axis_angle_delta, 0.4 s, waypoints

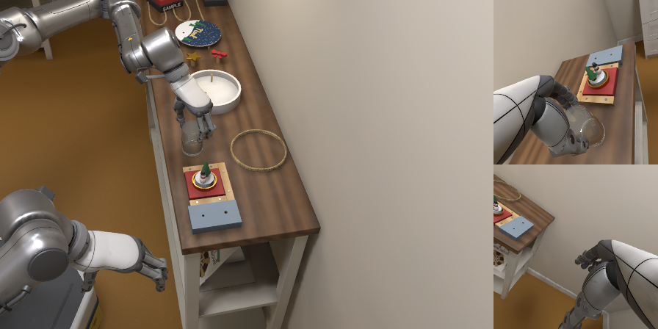R 571 -254 204, 0 0 -100, 94 34 0, 104, tips 9 -10 133, 25 112 135, 7 113 135, -11 113 131. L 573 266 80, 0 0 -100, -90 44 0, 50, tips 13 -17 134, 26 -83 135, 7 -84 135, -11 -46 60. Camera 793 -674 995, -5 68 -73, 98 16 8

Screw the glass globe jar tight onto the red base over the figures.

right position: 0.0 0.0 0.0
left position: 0.3 -0.5 4.7; rotation: 0.00 0.00 1.00 21.5; gripper: 3.6; thumb: 0.2 -2.2 -0.4; index: -0.1 1.1 -0.2; middle: 0.0 1.1 -0.3; ring: 0.0 0.0 0.0
